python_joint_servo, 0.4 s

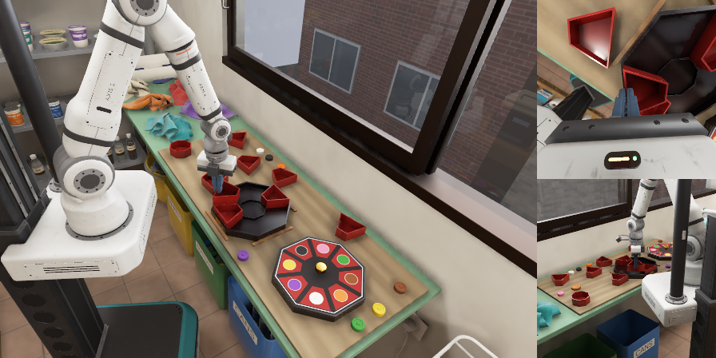R joints -29 22 138 0 20 -43, 364 165 907, 0 0 -100, 95 -30 0, 2. Torso joints 538. Base. Camera 397 -691 1601, 12 79 -61, 99 -10 6
arm.servo_j([-0.500, 0.383, 2.408, -0.007, 0.356, -0.756])
arm.gripper.move(0.002)
torso.move(0.538)
base.move(0.000, 0.000, 0.000)

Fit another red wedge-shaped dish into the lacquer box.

arm.servo_j([-0.499, 0.415, 2.408, -0.008, 0.323, -0.756])
arm.gripper.move(0.000)
